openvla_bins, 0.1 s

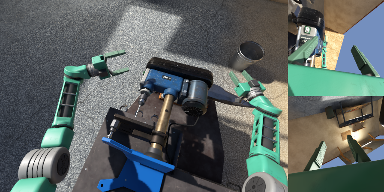R 501 -124 735, -12 -80 59, -99 8 -10, 64. L -94 -167 665, 95 -29 12, -5 -52 -86, 104. Base. Camera 1495, 0 -38 -93

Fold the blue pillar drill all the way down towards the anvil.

done
